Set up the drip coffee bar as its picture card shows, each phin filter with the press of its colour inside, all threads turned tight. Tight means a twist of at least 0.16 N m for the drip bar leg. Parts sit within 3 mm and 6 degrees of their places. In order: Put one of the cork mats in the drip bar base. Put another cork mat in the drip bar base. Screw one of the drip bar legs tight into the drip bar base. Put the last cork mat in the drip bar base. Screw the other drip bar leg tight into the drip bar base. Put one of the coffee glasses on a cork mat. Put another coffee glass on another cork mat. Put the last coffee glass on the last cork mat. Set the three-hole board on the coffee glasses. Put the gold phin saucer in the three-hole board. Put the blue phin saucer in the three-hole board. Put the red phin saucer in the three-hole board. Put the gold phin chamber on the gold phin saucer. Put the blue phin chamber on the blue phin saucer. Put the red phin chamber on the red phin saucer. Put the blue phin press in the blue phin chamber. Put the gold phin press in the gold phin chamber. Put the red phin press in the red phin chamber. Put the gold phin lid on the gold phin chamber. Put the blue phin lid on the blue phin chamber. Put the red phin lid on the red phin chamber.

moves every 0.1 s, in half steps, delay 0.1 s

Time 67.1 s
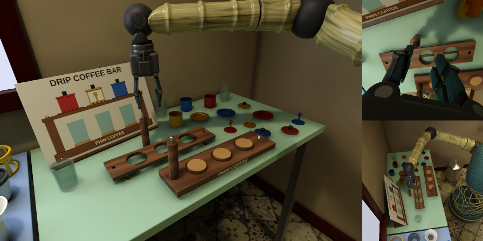C527 R470562411500600499598500519046e592507418

R469516514
R489524504
R500516500501500503500
hold
hold
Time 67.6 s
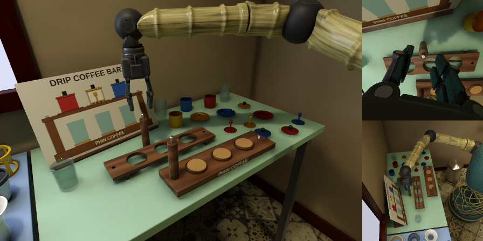C527 R465565414500600499597500524046e584510416

hold
R500500500
R500504500500500500496
R501522503
R503540504
